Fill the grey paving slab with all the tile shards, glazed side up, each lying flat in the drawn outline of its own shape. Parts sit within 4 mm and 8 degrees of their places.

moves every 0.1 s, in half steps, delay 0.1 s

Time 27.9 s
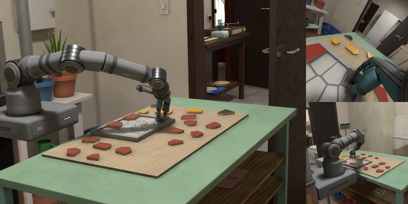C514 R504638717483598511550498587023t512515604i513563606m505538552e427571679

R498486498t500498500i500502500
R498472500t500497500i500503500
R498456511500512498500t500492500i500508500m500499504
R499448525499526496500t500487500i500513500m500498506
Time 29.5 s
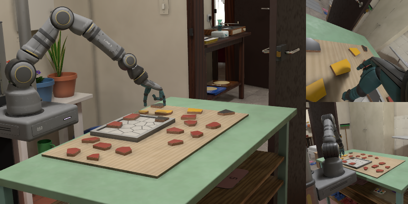C514 R497631747500600508600500492046t513499605i513580606m505536562e409538730

R434526572485594499500
R440538562488580501500
R454542545490558500500
R473532524
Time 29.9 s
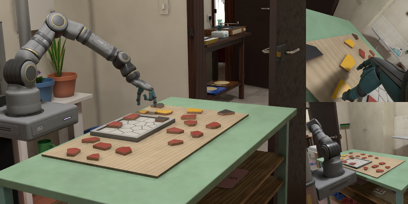C514 R488634757502600501585499447046t513499605i513580606m505536562e398547752

hold
hold
R498502498500502500500
hold
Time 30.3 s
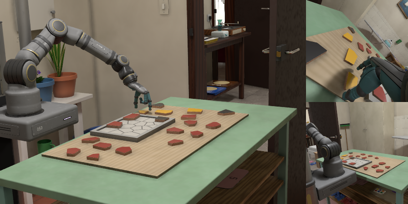C514 R484638761502600498576498435046t513499605i513580606m505536562e396552757

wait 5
R501498496
hold
hold
hold
R498516498t500501500
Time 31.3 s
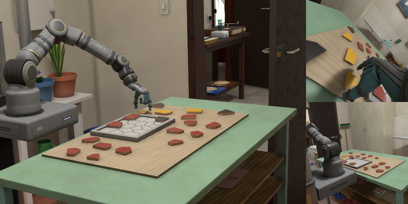C514 R484638760502600499576498435046t513499605i513580606m505536562e396552757

R498530500t500507500i500495500
Rt500512500i500490500
Rt500511500i500490500
R500504498t500510500i500491500
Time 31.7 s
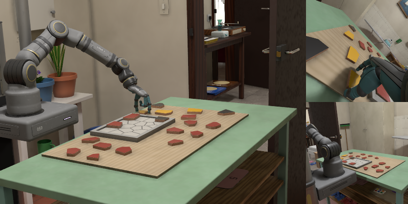C514 R484642761502600498576497435035t513506605i513573606m505536562e397554758

Rt500498500i500501500
R500498498t500503500i500497500m500500499
R500494498t501508499i501491499m500500497
R500486498t501513498i501487498
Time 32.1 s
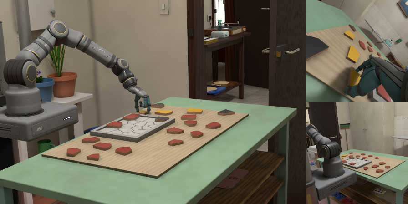C514 R484642761502600498576498435029t513511605i513569606m505537562e397554758

R501474496t501512498i501489498m500500497
R505456485t500513498i501487498m500500497
R509442467500502502500t500513498
R521440434m500500497
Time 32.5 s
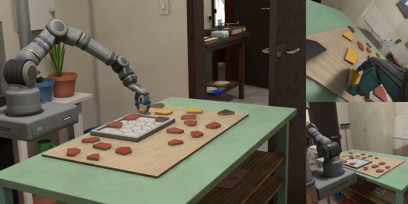C514 R484638760502600499576498435025t513513604i513566605m505537558e396552757

R532448401t501513498
R542464372500504500500
R547480357m500500498
R548492351500504500500
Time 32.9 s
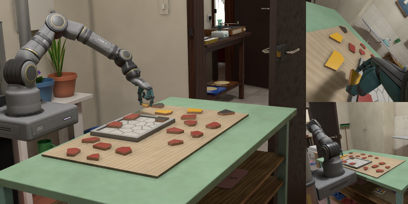C514 R489630746501600499575498434025t513514604i513566605m505537555e398546751

R549496348500504500500
R548500353m500501498
R544504362500504500500
R535518388
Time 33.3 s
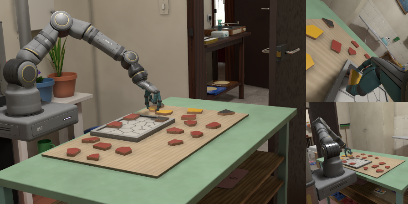C514 R496630723501600499574498433025t513514604i513566605m505537553e406544743

R525530419
R514528452
hold
R502508489
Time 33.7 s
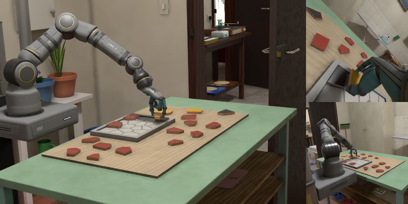C514 R500634710501600499573498432025t513514604i513566605m505538552e412546737

hold
hold
hold
R498502500498500500500
R495508503498502500500
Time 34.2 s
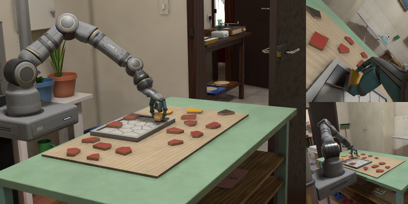C514 R501635710501600499573498432025t513514604i513566605m505538552e413547737

R495512505
R497516503
R500514500
R502510500
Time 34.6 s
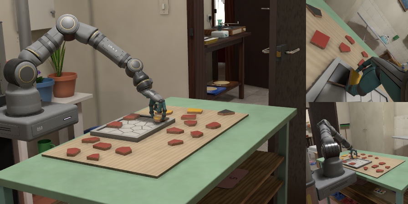C514 R500636711501600498573498431025t513514604i513566605m505538552e413548738

R502506500
hold
hold
hold
